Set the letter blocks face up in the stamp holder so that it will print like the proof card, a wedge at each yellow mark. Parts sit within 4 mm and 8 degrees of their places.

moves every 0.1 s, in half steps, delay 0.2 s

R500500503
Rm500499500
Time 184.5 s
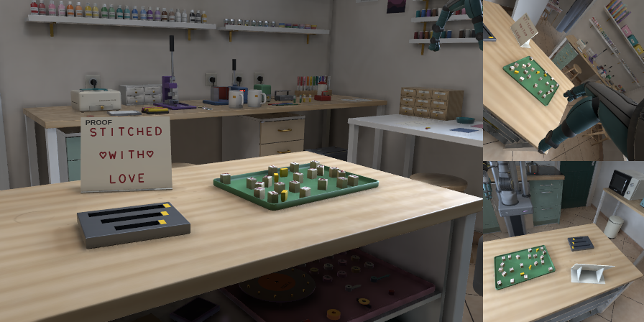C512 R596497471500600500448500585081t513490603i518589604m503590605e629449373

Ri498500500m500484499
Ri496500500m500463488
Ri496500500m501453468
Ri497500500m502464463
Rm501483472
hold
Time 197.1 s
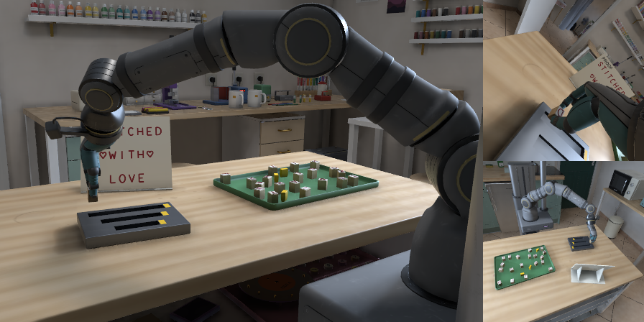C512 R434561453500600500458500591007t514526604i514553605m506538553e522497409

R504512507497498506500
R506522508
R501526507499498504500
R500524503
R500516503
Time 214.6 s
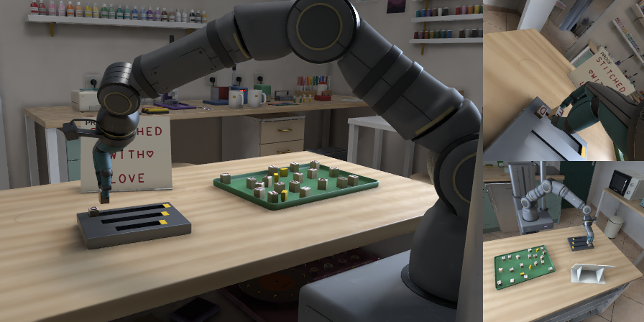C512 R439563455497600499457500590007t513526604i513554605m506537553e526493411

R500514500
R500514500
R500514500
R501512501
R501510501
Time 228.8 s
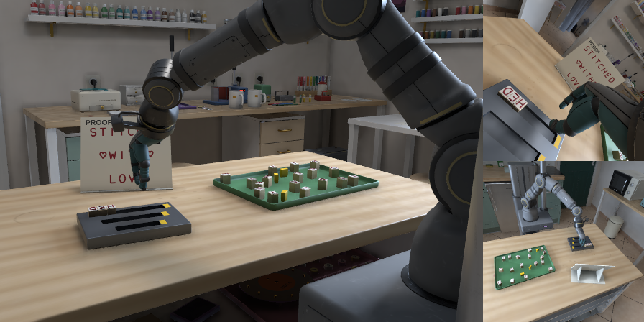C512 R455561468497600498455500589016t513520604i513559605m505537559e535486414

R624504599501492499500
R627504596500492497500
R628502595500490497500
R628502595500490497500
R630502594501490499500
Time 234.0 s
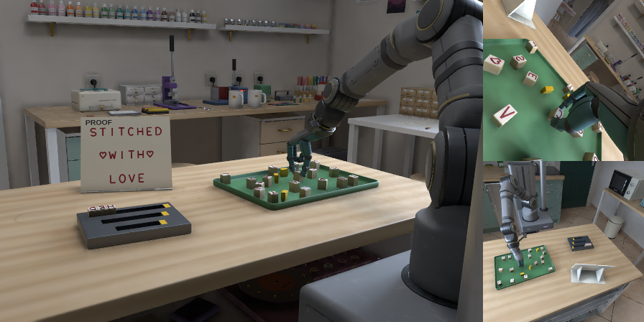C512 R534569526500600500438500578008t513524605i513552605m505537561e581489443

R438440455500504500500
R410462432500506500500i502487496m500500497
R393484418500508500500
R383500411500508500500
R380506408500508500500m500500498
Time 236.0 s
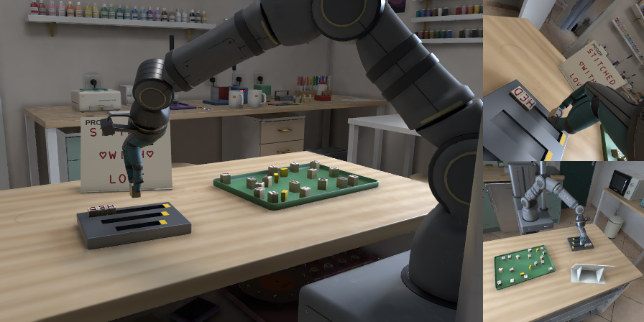C512 R449561461500600500456500590007t513525604i513552605m506537553e534487415

R490498493
hold
hold
hold
hold
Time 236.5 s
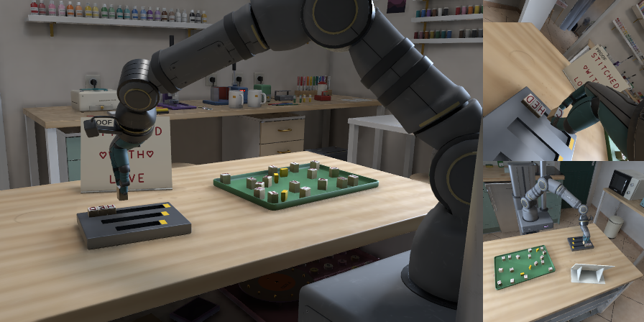C512 R446561458500600500456500590007t513525604i513552605m506537553e531489414

R501500501500502500500
hold
R501504501499502504500
R500508503496502507500
R500512503
R500512503
R501514501
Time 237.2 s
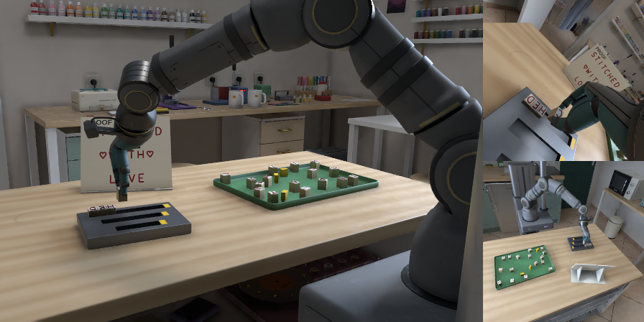C512 R446562458498600499457500590007t513525604i513552605m506537553e531489414

R500514500
R500514500
R500512500
R500512500
R500510500
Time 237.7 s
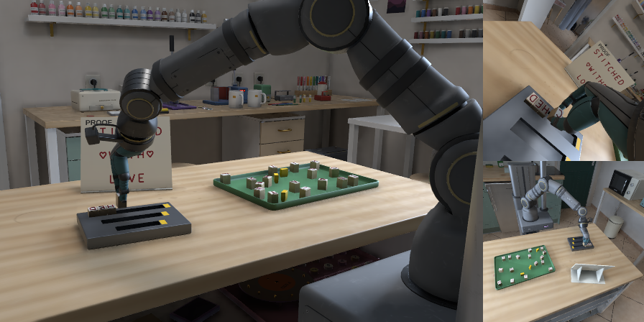C512 R445565458497600498458501591007t513525604i513552605m506537553e530490415

R500510500
R501510501
R499510501
R499512501
R499510499
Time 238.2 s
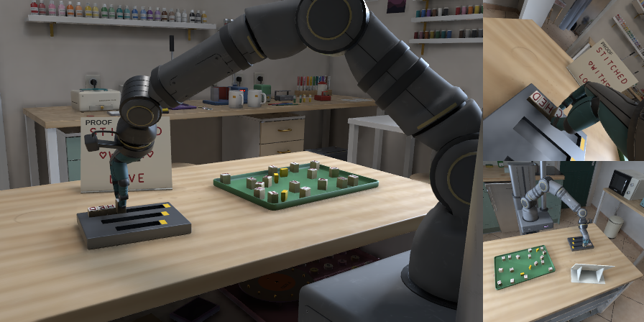C512 R445568458497600498457500591007t513525604i513552605m506537553e529491415

R500506500
hold
hold
hold
hold
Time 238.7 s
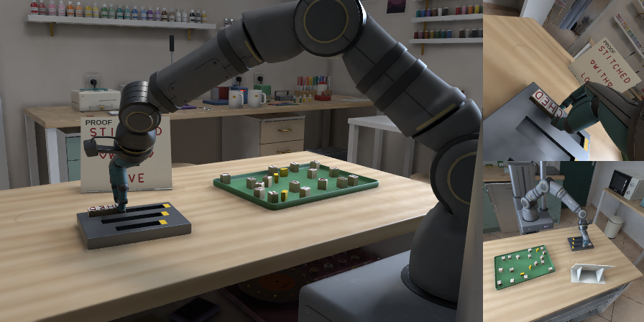C512 R445570458497600498457501591007t513525604i513552605m506537553e529492415

hold
R501498501
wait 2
Rt501507498i500494498
R503500503t500501500i500499500
Rt500499500i500501500
R503498500t500498500i501501500
R503488500t500498500i500502500
R503476500t500497500i500503500
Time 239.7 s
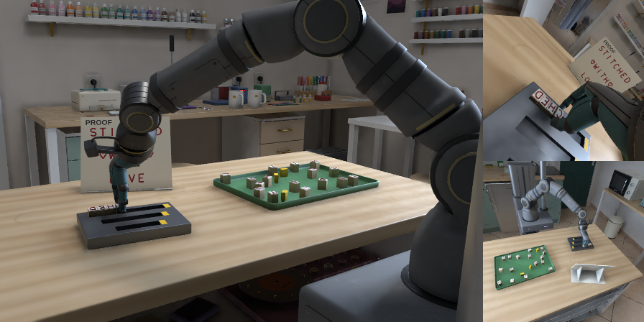C512 R445570458497600498457501591010t513524604i513554606m506537553e529492415

R506456503500494500500t500496500i500504500
R510444504500484500500t500497500m500499503
R523454506500460500500m500499506
R537476509500438500500i500501500m500500507
R548494511500420500500m500500505
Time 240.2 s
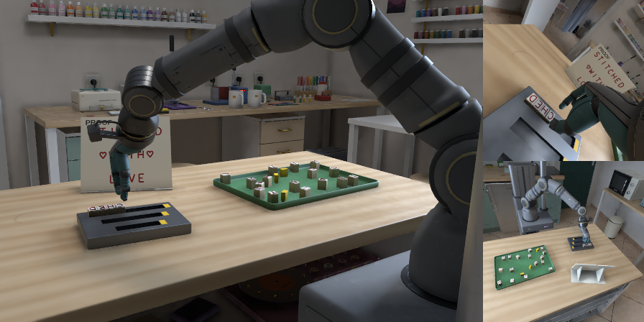C512 R446562458497600498452500588015t513520604i513558605m506536555e531489415

R552500513500410500500m500500504
R554502514500406500500
R554502514500404500500e589518606
R554500514500402500500
R554496514500402503500
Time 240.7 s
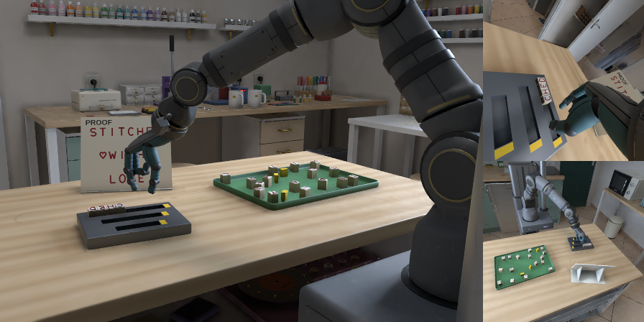C512 R456562460500600497410501544016t513519604i513559605m506536562e546483425

R554496517499402504500
R555498516497404503500
R555500516499404501500
R555502513500402500500
R555504513500402500500
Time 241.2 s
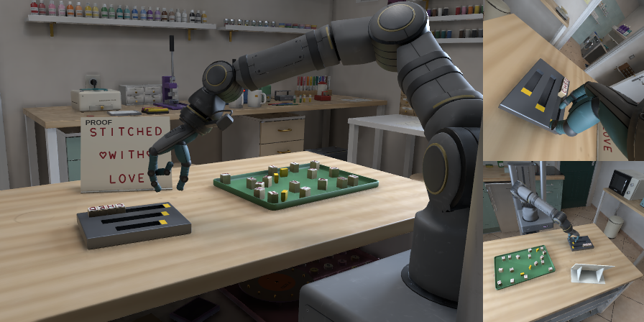C512 R467562463501600498403501474016t513519604i513559605m506536562e562494447

R555504513500402500500
R555504513499404499500
R555504513499404499500
R557506511499402499500
R557506511500402500500
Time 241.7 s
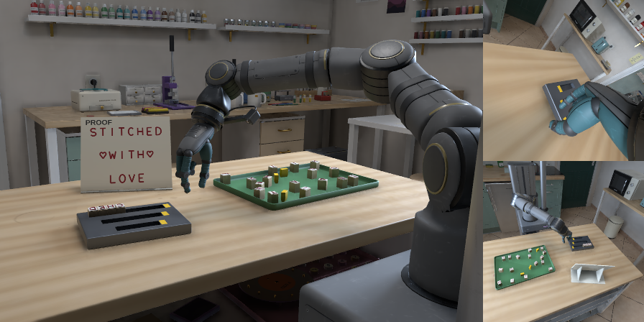C512 R479562466501600500445501417016t513519604i513559605m506536562e562508456

R552504510500406500500
R549504510499414499500
R542504509500426497500
R535502507500440497500e480512497
R525500506501458499500
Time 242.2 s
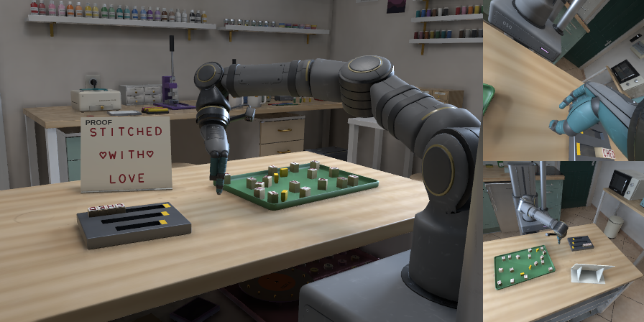C512 R490563469499600500510500401016t513519604i513559605m506536562e553515456

R516500504501472499500
hold
hold
R503500500500498500500
hold
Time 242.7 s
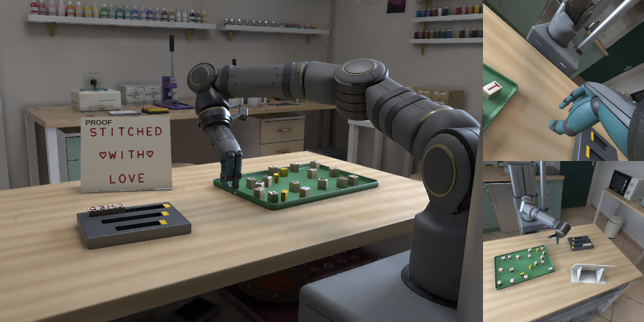C512 R494563470500600501536501407016t513519604i513559605m506536562e551516456

hold
B500499500
B501490499
B503476499
B505462498
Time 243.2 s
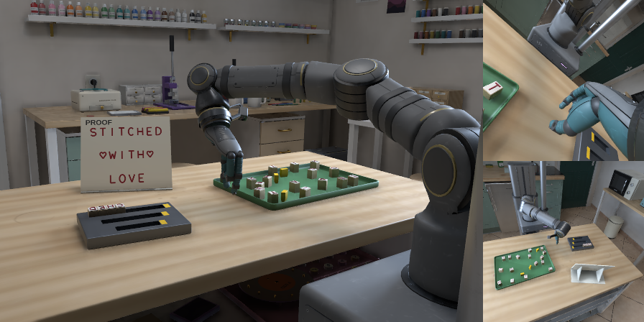C512 R495563470500600501536501407016t513519604i513559605m506536562e551516456

B506455498
B506456498
B505467498
B502484499
hold
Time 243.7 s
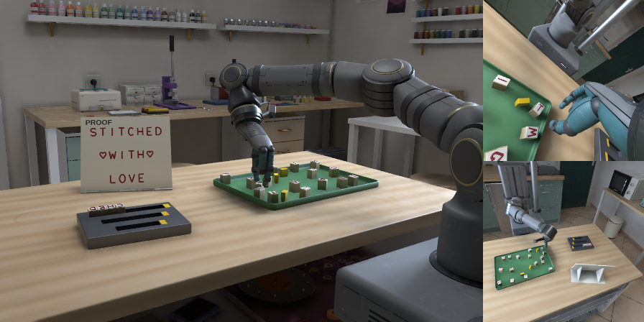C512 R511563484500600501536500407016t513519604i513559605m506536562e566516468

hold
hold
hold
R510504501500496500500
R516510501500492500500
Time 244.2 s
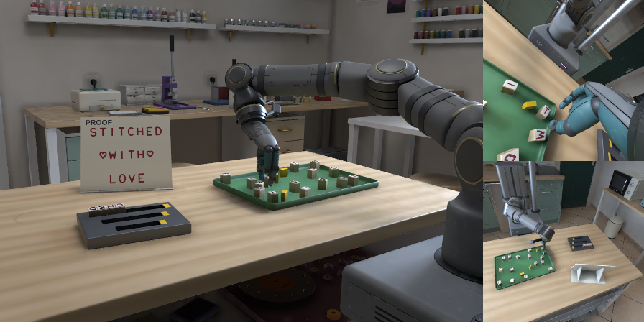C512 R513563485500600501536501407016t513519604i513559605m506536562e569516471

R520518503500490500500
R520526503500490500500
R517530503
R510528501
R503522500
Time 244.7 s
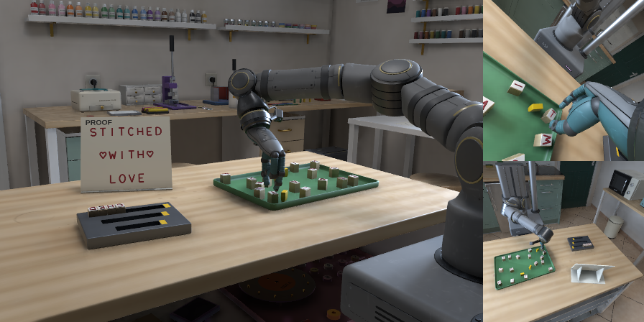C512 R516567486500600501541501409016t513519604i513559605m506536562e571516472

R500514500
hold
hold
hold
R501502501t500503500i499497500
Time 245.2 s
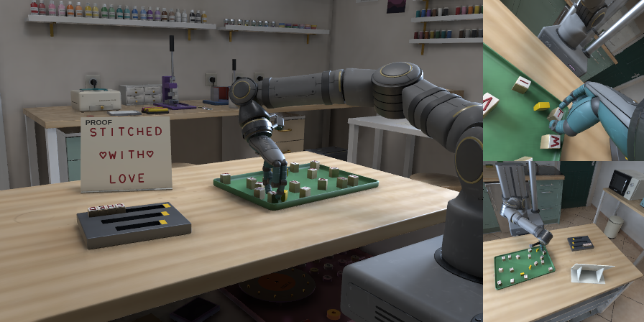C512 R516571486500600501541501409016t513519604i513559605m506536562e572517472

Rt500505500i499495500
Ri500495500
Rt500504500i501494500
Rt500504500i501494500
R500498500t500501500i500497499
R500488500t501506498i501493497m500501499
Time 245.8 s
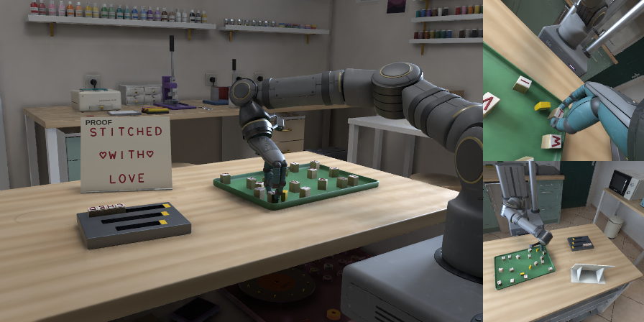C512 R517571486500600501541501409009t513524604i513554606m506536562e572518472

R500474500t501512497i502489496m500500497
R500450500500502500500t501514496i502488496
R497432497500506500500t501514496m500500497
R482432493500524500500i501487496m500500497e491466483
R466442486500546500500
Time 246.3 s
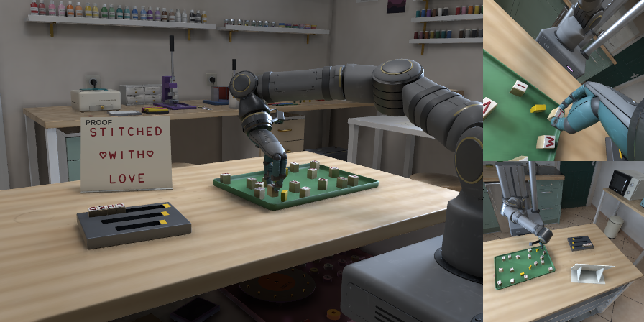C512 R516566486500600501541501409007t513525604i514552605m506536560e572516472

R449466481500568500500m500500497
R440486478500582500500
R436498476499588501500
R433502476499590501500m500500498
R433504476499590501500
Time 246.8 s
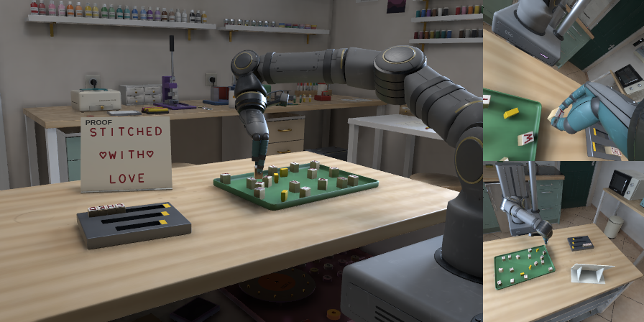C512 R507557482501600501500501400007t513525604i513552605m506537556e571510469

R433504476499590501500
R435504475500590503500m500501498
R435504475501590501500
R435506475501590501500e515454473
R435506475499590501500
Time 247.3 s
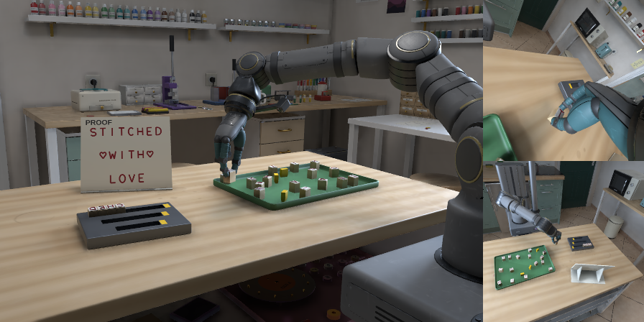C512 R493558477501600500438501421007t513525604i513552605m506537553e577504468

R435506475500590503500
R435504475501590501500
R435506475501590501500
R433506476501590501500
R433504476501590501500
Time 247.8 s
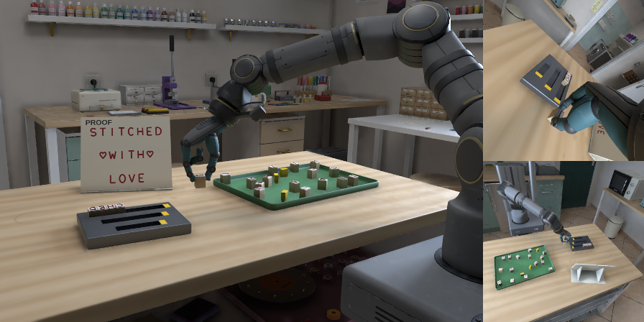C512 R478559471502600500403502477008t513525604i513552605m506538552e576493459

R432502475501590501500
R432498475503590503500
R432498475503590503500
R433498476503590503500
R435500478504588501500
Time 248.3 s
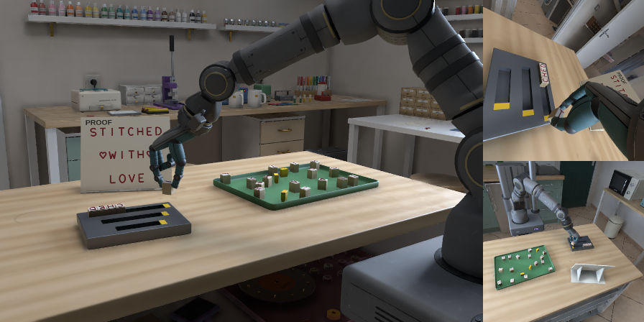C512 R464561466502600498410502543007t513525604i513552605m506538552e560485439

R443500481504578501500
R455500483506562500500
R470500487503542500500
R483502492503526500500
R491500497500516500500
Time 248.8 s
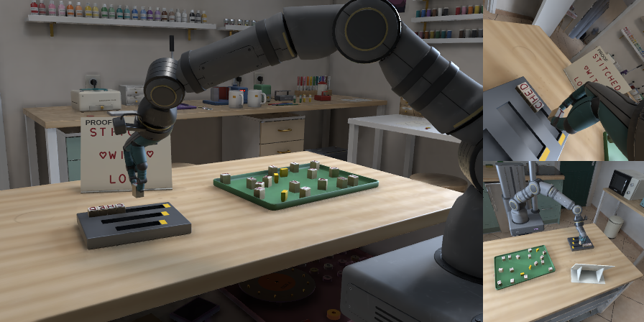C512 R451561461500600499448501585007t513525604i513552605m506538552e543493424

R496500499
R499500501500504500500
R500500500
hold
hold
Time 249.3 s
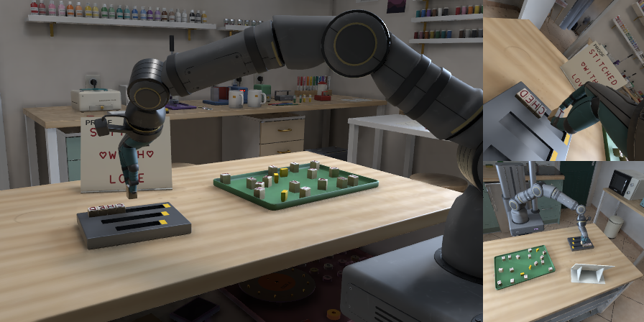C512 R449561460500600499456501590007t513525604i513552605m506538552e539498423

hold
R500500503500498503500
R500506503497498509500
R500510503494498511500
R500512503
R500512503
R500514500
